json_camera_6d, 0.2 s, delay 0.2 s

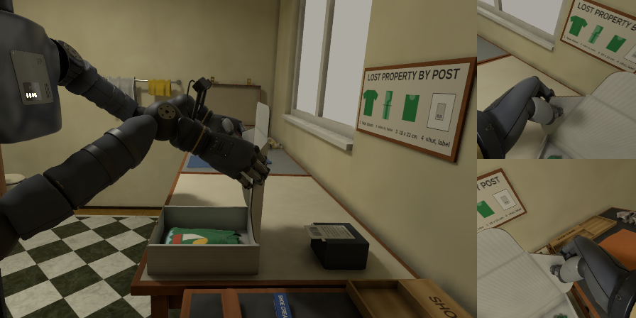R 44 20 658, 50 43 75, 77 18 -62, 0, tips 14 39 124, 21 52 125, 4 54 125, -12 56 123, -28 49 108. L 24 -48 936, 58 71 -39, -67 14 -73, 0, tips 14 -38 124, 20 -50 125, 4 -53 125, -13 -55 123, -28 -49 110. Base. Camera 442, 5 -97 -23
{"right": {"position": [0.044, 0.020, 0.658], "rotation": [0.399, -0.884, 0.246, 0.768, 0.176, -0.616], "gripper": 0.000, "thumb": [0.014, 0.039, 0.124], "index": [0.021, 0.052, 0.125], "middle": [0.004, 0.054, 0.125], "ring": [-0.012, 0.056, 0.123], "little": [-0.028, 0.049, 0.108]}, "left": {"position": [0.024, -0.048, 0.936], "rotation": [0.464, -0.686, -0.561, -0.668, 0.144, -0.730], "gripper": 0.000, "thumb": [0.014, -0.038, 0.124], "index": [0.020, -0.050, 0.125], "middle": [0.004, -0.053, 0.125], "ring": [-0.013, -0.055, 0.123], "little": [-0.028, -0.049, 0.110]}, "base": [0.000, 0.000, 0.000]}

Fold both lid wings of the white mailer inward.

{"right": {"position": [0.042, 0.020, 0.663], "rotation": [0.415, -0.879, 0.233, 0.754, 0.189, -0.629], "gripper": 0.000, "thumb": [0.016, 0.050, 0.120], "index": [0.020, 0.046, 0.123], "middle": [0.005, 0.049, 0.122], "ring": [-0.011, 0.048, 0.120], "little": [-0.027, 0.050, 0.109]}, "left": {"position": [0.023, -0.046, 0.930], "rotation": [0.474, -0.689, -0.548, -0.655, 0.140, -0.743], "gripper": 0.000, "thumb": [0.018, -0.050, 0.120], "index": [0.020, -0.045, 0.123], "middle": [0.004, -0.050, 0.124], "ring": [-0.011, -0.045, 0.119], "little": [-0.028, -0.049, 0.110]}, "base": [0.000, 0.000, 0.001]}
